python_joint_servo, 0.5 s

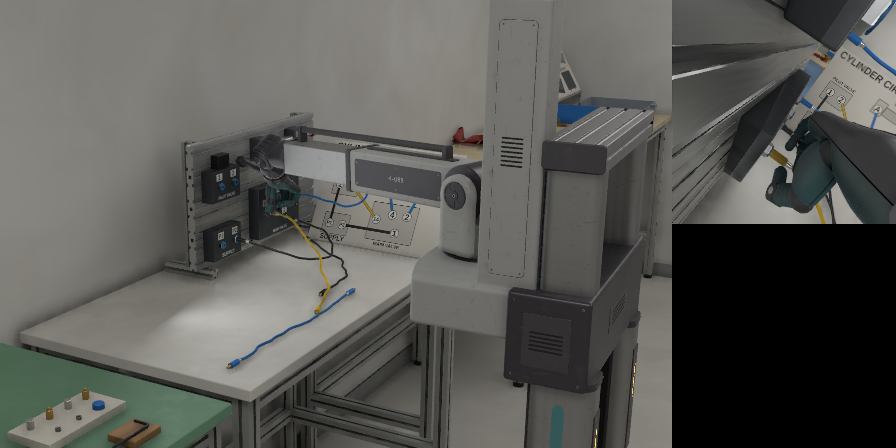R joints 21 87 211 -34 -67 79, 748 -357 121, 17 0 -98, 3 -100 1, 10, tips 17 27 104, 17 69 106, 6 35 86, -9 31 79, -18 32 70. Torso joints 697. Base. Camera -565 1846 809, 44 -86 -27, -89 -46 0
arm.servo_j([0.363, 1.524, 0.211, -0.587, -1.165, 1.375])
arm.gripper.move(0.010)
arm.move_thumb(0.017, 0.027, 0.104)
arm.move_index(0.017, 0.069, 0.106)
arm.move_middle(0.006, 0.035, 0.086)
arm.move_ring(-0.009, 0.031, 0.079)
arm.move_little(-0.018, 0.032, 0.070)
torso.move(0.697)
base.move(0.000, 0.000, 0.000)

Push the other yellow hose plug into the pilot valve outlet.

arm.servo_j([0.406, 1.582, 0.163, -0.507, -1.120, 1.176])
arm.move_thumb(0.018, 0.027, 0.104)
arm.move_index(0.017, 0.069, 0.105)
arm.move_middle(0.006, 0.036, 0.086)
arm.move_ring(-0.009, 0.031, 0.078)
arm.move_little(-0.018, 0.032, 0.071)
